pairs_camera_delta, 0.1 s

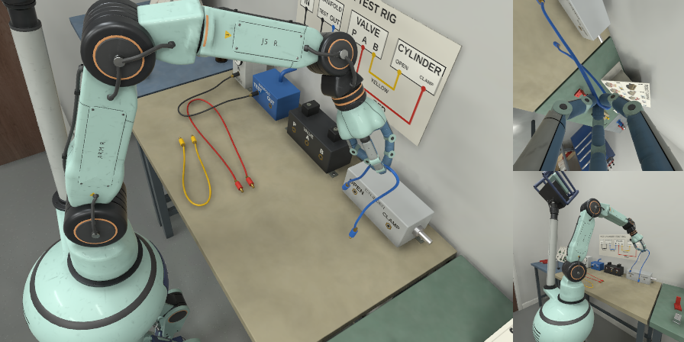R 250 -15 801, 49 76 43, 66 1 -75, 4, tips 0 -10 148, 9 5 148, -9 5 148. Base. Camera 924, 2 -68 -73

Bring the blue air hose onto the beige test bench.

position x=-2 y=-8 z=-2 rotation rx=+0.7 ry=+0.9 rz=+0.3 grip=-3 thumb thumb_x=+0 thumb_y=+14 thumb_z=-7 index index_x=-19 index_y=-11 index_z=-11 middle middle_x=+19 middle_y=-10 middle_z=-11 | base forward=+0 left=+0 turn_left=+0.0
